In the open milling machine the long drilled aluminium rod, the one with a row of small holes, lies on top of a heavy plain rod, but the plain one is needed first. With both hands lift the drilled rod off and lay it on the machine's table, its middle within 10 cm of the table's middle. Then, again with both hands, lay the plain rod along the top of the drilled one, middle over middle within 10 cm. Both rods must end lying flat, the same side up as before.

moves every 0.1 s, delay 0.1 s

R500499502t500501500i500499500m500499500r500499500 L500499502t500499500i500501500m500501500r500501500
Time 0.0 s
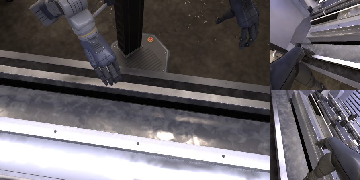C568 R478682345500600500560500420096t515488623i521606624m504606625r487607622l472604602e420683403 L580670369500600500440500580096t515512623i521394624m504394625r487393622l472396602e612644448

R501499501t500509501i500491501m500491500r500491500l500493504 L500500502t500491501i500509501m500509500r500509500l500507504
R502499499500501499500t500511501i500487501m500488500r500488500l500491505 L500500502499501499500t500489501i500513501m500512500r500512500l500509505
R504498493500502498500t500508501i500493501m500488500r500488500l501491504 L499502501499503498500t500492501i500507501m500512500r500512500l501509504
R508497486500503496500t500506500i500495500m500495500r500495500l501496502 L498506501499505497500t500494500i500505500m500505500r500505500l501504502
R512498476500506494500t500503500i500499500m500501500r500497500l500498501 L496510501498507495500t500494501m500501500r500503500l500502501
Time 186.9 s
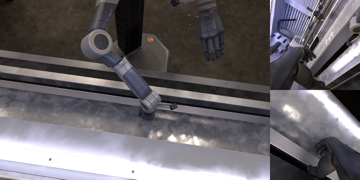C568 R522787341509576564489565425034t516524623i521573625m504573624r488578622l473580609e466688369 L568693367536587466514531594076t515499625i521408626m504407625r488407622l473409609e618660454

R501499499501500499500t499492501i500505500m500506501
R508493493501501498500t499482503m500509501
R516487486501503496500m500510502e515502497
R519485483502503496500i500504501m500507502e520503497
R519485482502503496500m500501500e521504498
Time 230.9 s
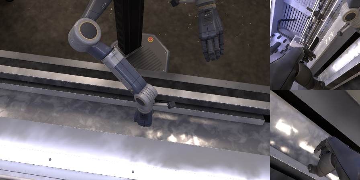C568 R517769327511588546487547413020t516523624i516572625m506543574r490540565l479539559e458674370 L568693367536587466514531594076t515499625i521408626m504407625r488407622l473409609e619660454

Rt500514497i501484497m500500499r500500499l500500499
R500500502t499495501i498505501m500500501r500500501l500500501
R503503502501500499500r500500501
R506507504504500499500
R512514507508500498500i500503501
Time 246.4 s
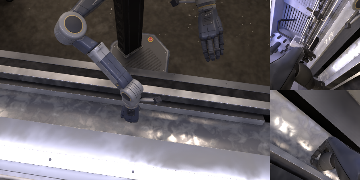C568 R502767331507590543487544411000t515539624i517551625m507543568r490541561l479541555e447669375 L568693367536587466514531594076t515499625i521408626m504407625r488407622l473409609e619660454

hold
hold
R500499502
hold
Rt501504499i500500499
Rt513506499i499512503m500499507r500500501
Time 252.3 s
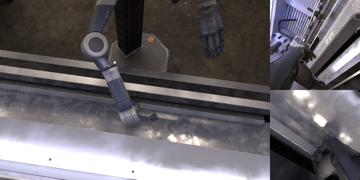C568 R503784345512549586493587452000t521544580i517547624m506544574r490541567l478539560e464698372 L568692369536587466514531594076t515499625i521408626m504407625r488407622l473409609e619660455

R500500495
R499493492498498501500
R500486489494497502500i500501500
R500486488490498503500 L500498506
R498488488487499503500 L500499504
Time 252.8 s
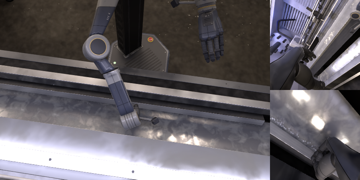C568 R503781339508555583492583445000t521544580i517547624m506544574r490541567l478539560e464695371 L568693367536587466514531594076t515499625i521408626m504407625r488407622l473409609e619660454

R497485486485500502500i500499500e484477499
R499481485484500502500i500498500 L500500501
R508482489486501501500i500499500
R519485494488501500500i500501500
R523486496489501500500
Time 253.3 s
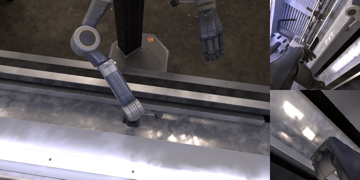C568 R506774331507576565489566425000t521544580i517547624m506544574r490541567l478539560e457683370 L568693367536587466514531594076t515499625i521408626m504407625r488407622l473409609e619660454

R523487495490502500500
R520489495490502499500i500502501
R517490496490502498500i500502501e504488498
R515490496491502498500
R515490496491501499500
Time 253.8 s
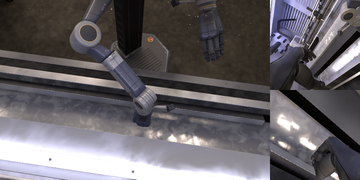C568 R517768327511586549488550415000t521544580i518547624m506544574r490541567l478539560e459676369 L568693367536587466514531594076t515499625i521408626m504407625r488407622l473409609e619660454

R510494499495501499500
hold
hold
hold
hold
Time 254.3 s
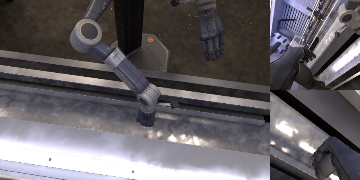C568 R520767326512588546487547413000t521544580i518548624m506544574r490541567l478539560e459675369 L568693367536587466514531594076t515499625i521408626m504407625r488407622l473409609e619660454

hold
Rt500500502i499503501
Rt499499516i497517504
Rt497482537i497534504
Rt495454541i498545501
Rt496449528i500541497l501500500
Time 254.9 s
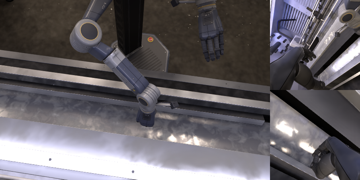C568 R520767326512588546487547413016t518529615i515577629m506544574r490541567l478539560e459675369 L568693367536587466514531594076t515499625i521408626m504407625r488407622l473409609e619660454

Ri501525496
Rt499482498i501515496
Rt499493498i500508498
hold
hold
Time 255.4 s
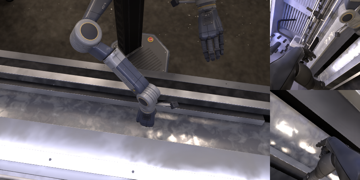C568 R520767326512588546487547413070t515489623i515605624m506544574r490541567l478539560e459675369 L568693367536587466514531594076t515499625i521408626m504407625r488407622l473409609e619660454

Rt500499500
hold
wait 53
Rt500509501i500487502
Rt500513501i500482498
Rt500514501i500484496
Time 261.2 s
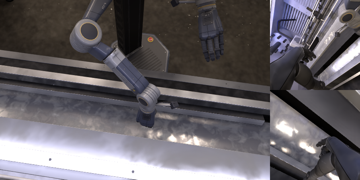C568 R520767326512588546487547413060t515494624i515594625m506544574r490541567l478539560e459675369 L568693367536587466514531594076t515499625i521408626m504407625r488407622l473409609e619660454

Ri500487487
Ri500490485
Rt500501497i500496492
Rt500505494i500498494
Rt501511486
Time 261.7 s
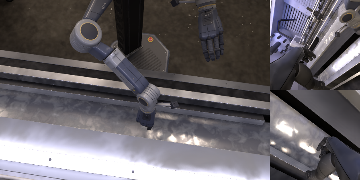C568 R520767326512588546487547413042t515505623i515580610m506544574r490541567l478539560e459675369 L568693367536587466514531594076t515499625i521408626m504407625r488407622l473409609e619660454

Rt501512488i500498499r500500499
Rt501514498i502490497m500500498r500500498l501500498
Rt499497502i500500499m499500500r501500500l501500500
Rt500499494i500502499m500500501
Rt500497491m500500501r500500501l500500501
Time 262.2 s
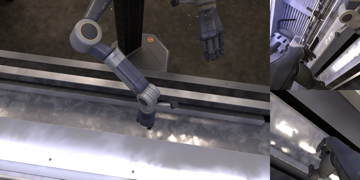C568 R520767326512588546487547413029t516516614i516576607m506544574r490540566l479539559e459675369 L568693367536587466514531594076t515499625i521408626m504407625r488407622l473409609e619660454

hold
hold
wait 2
Rt511505503i500505502m500500505
Rt536523502i501528507m499508528r500499513l500501503
Rt550544492i505549501m497548551r497522546l497505526
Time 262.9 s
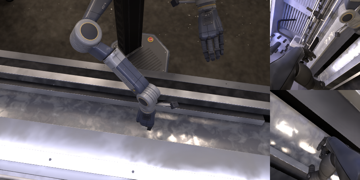C568 R520767326512588546487547413029t529521610i516586611m506543582r490540569l479539560e459675369 L568693367536587466514531594076t515499625i521408626m504407625r488407622l473409609e619660454

Rt543561476i508551492m498593534r493573550l488537544
Rt514564467i508534487m499596504r493603517l484573530
Rt489550472i507516490m500563481r495585487l485575504
Rt487527483i504506494m501521486l488546486
Rt490510495i501496503m501503497r500509491
